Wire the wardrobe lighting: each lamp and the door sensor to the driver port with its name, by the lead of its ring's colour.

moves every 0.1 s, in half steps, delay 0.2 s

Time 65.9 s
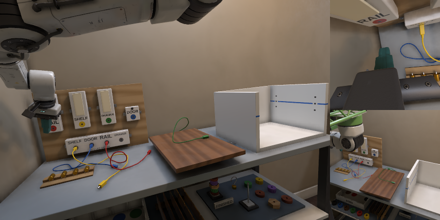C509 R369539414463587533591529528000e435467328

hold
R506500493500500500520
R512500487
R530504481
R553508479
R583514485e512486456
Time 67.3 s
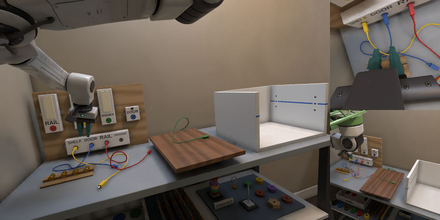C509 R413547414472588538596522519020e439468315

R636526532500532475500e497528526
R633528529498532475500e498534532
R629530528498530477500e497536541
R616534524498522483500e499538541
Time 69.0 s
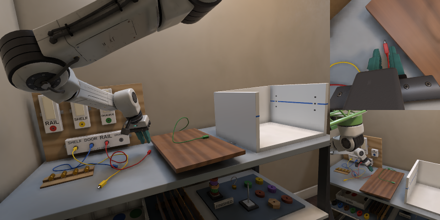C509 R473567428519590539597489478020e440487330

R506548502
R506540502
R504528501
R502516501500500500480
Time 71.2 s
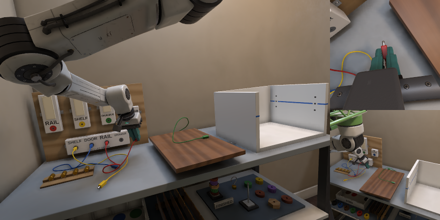C509 R456558426505590542600498492011e439478323

R369470472498470524500e497464481
R369472470496472524500e495462488
R368472469496474522500e496468493
R369474470497476520500
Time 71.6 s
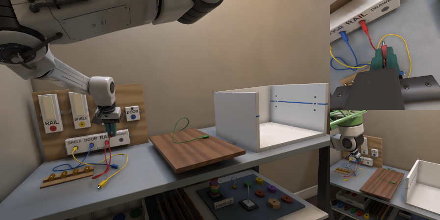C509 R433551421484590541599513510011e439473318

R371474472496482515500
R373476473497488512500
R376476475498492506500e494482509
R381476479e491486518
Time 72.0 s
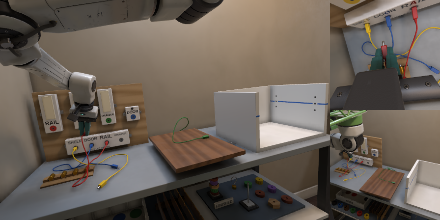C509 R402545414465587534593527526011e438467317

R392478492
R409482501
R435488510
R457492513
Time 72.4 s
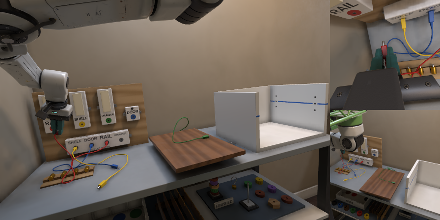C509 R380540411463587532591529529011e436465321

R478496513
R489498510
hold
R499500502
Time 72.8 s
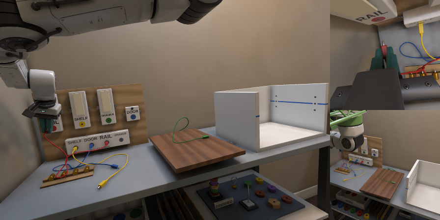C509 R370539413463587532591529528011e435467327

hold
hold
R497500512499500502500
R493500525
R490500537
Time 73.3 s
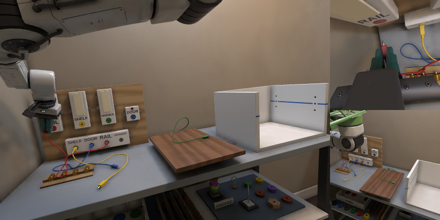C509 R369539414462587533591529529011e435467328

R490500539e494498540
R492498531e493494535
R494498521
R495500517
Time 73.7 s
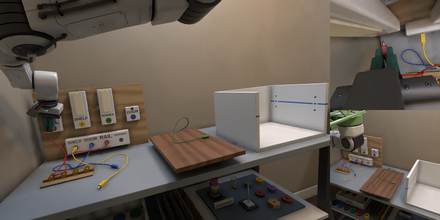C509 R367539420462587532591530528011e433468334

R495500517
R494498523
R493500527
R493500527
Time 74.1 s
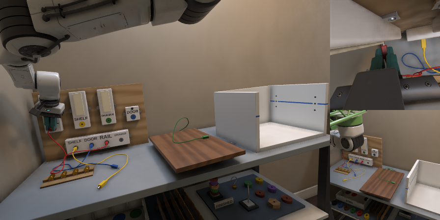C509 R366539423462587531591530529011e433467339

R494500523
hold
hold
R496500514
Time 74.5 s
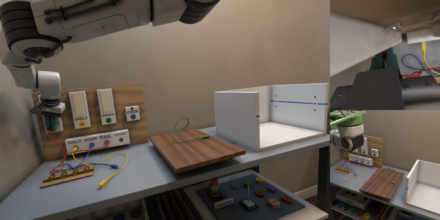C509 R365539425462588530591529528011e432467341

R498500508
R500500506
hold
hold
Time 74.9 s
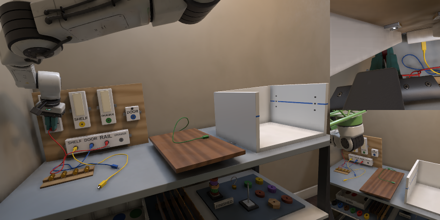C509 R365539425462587531591530528011e433467341

R501498504
R502498501
hold
hold
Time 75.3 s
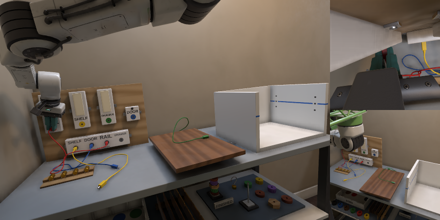C509 R365539425462587532591530528011e433468340

hold
R501498502502500501515
hold
hold
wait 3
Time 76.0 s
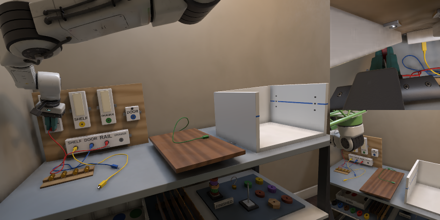C509 R365539425461587532591530529011e433468340

R501500498
R501494496
R504488491
R514478479501492498500
